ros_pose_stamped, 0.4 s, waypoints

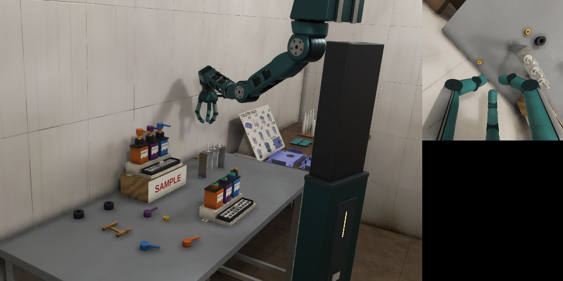R 662 -49 220, 0 0 -100, -65 76 0, 25, tips 0 -21 152, 18 11 152, -18 10 152. Base. Camera -895 1267 702, 73 -63 -28, -64 -76 6
pose: {position: {x: 0.6622, y: -0.0494, z: 0.2198}, orientation: {x: 0.349, y: -0.937, z: 0.000, w: 0.001}}
gripper: {position: 0.0253}
thumb: {thumb_x: 0.0000, thumb_y: -0.0209, thumb_z: 0.1522}
index: {index_x: 0.0184, index_y: 0.0106, index_z: 0.1523}
middle: {middle_x: -0.0179, middle_y: 0.0104, middle_z: 0.1520}
base: {forward: 0.0000, left: 0.0000, turn_left: 0.000}

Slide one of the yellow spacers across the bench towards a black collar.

pose: {position: {x: 0.6672, y: -0.0526, z: 0.2225}, orientation: {x: 0.395, y: -0.918, z: 0.000, w: 0.000}}
gripper: {position: 0.0257}
thumb: {thumb_x: 0.0000, thumb_y: -0.0208, thumb_z: 0.1524}
index: {index_x: 0.0176, index_y: 0.0107, index_z: 0.1524}
middle: {middle_x: -0.0184, middle_y: 0.0102, middle_z: 0.1522}
